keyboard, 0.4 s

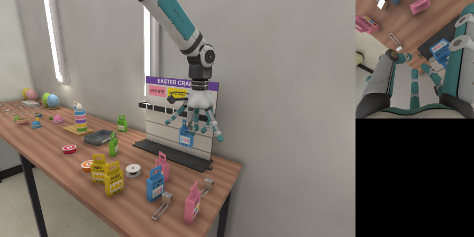R 79 218 586, 2 100 4, 61 -5 79, 31, tips 0 -24 146, 111 -36 131, 14 19 146, -14 19 147, -108 -36 133. Base. Camera 422, 1 29 96, 100 -4 0

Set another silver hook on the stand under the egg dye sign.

> d42 f69 s46 k2 e3 j1
